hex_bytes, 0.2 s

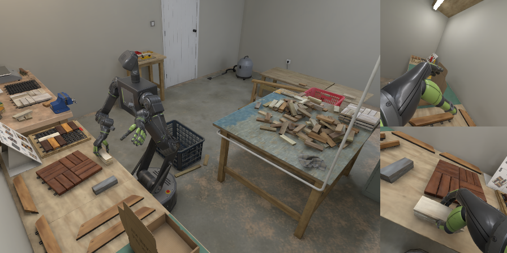R -593 1069 1318, 21 95 -23, -72 0 -69, 41, tips 15 19 124, 23 75 125, 6 75 125, -10 41 61, -21 40 55. L -307 713 994, -53 35 -77, -70 34 63, 96, tips 15 12 123, 21 -106 124, 4 -106 125, -13 -107 122, -28 -104 102. Base. Camera 1126, 1 54 84, 100 -1 0

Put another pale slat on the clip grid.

7FE8027E7800800800BAF7F477284280184D81A80384081A8018007E97FA7FE7EC800800800800800800000800800800800800800800800800800800800800800800800800800
